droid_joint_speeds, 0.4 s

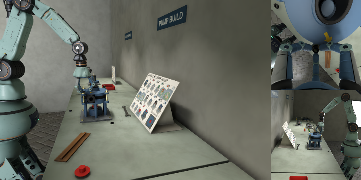R joints 15 12 121 2 42 44, 383 -98 1028, 0 0 -100, 49 -87 0, 23, tips 0 -19 132, 17 9 132, -17 10 132. Torso joints 312. Base. Camera 412 -1108 1258, 27 94 -22, 96 -27 1

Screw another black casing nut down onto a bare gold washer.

[-0.01, 0.00, -0.01, -0.02, 0.01, -2.12, 0.84, 0.000, 0.000, 0.000, 0.000, 0.000, 0.000, 0.000, 0.000, 0.000, 0.000, 0.000, 0.000, 0.000]
